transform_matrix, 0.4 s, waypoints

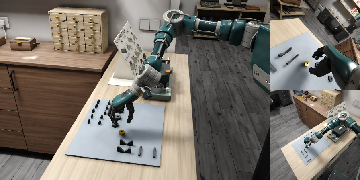R 614 -67 75, 1 0 -100, 100 -2 1, 36, tips 15 21 125, 24 72 125, 6 72 125, -10 41 66, -22 39 59. Base. Camera 673 781 695, -11 -87 -49, -99 12 2
matrix: 0.022 1.000 0.005 0.614 1.000 -0.022 -0.001 -0.067 -0.001 0.005 -1.000 0.075; gripper: 0.036; thumb: 0.015 0.021 0.125; index: 0.024 0.072 0.125; middle: 0.006 0.072 0.125; ring: -0.010 0.041 0.066; little: -0.022 0.039 0.059
base: 0.000 0.000 0.000

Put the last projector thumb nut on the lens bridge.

matrix: -0.005 1.000 0.013 0.615 1.000 0.005 0.006 -0.058 0.006 0.013 -1.000 0.026; ring: -0.010 0.041 0.065; little: -0.021 0.039 0.059
